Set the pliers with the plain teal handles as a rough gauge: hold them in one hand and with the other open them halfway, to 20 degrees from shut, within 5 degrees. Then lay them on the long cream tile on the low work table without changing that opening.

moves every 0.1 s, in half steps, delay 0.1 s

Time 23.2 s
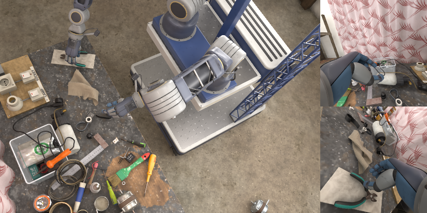C565 R451826446500600501467501406026t513520604i518559605m503558605r490559602e485716510 L490791370424564511545539581015t513480604i513441605m506464562r492466555e532704343

R557438509495500536500e566484578
R567452510493500534500e570506580
R567462510495500530500e566516572
R561466509496500528500e559518557
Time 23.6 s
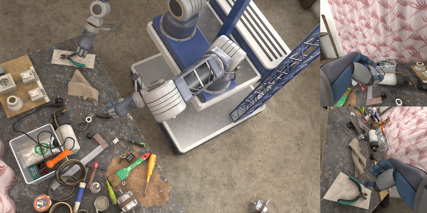C565 R463814448475597498468489406026t513520604i518559605m503558605r490559602e499711525 L490791370424564511545539581015t513480604i513441605m506464562r492466555e532704343

R551472508496500522500e550518544
R540480505497500518500
R522488502
hold
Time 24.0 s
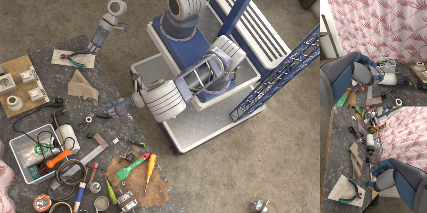C565 R472809449461592496470483406026t513520604i518559605m503558605r490559602e510715535 L490791370424564511545539581015t513480604i513441605m506464562r492466555e532704343

R502498500
hold
hold
hold
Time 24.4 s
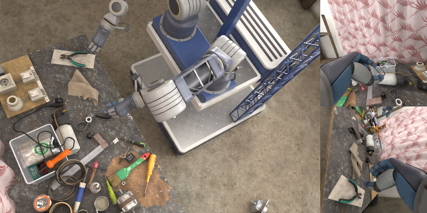C565 R473809449461592496470483406026t513520604i518559605m503558605r490559602e511715536 L490791370424564511545539581015t513480604i513441605m506464562r492466555e532704343

hold
hold
hold
hold
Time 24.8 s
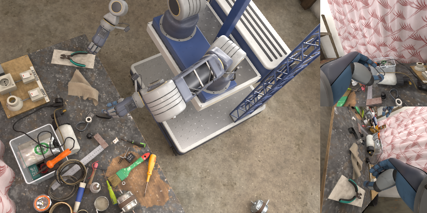C565 R473809449461592496470483406026t513520604i518559605m503558605r490559602e511715535 L490791370424564511545539581015t513480604i513441605m506464562r492466555e532704343

done
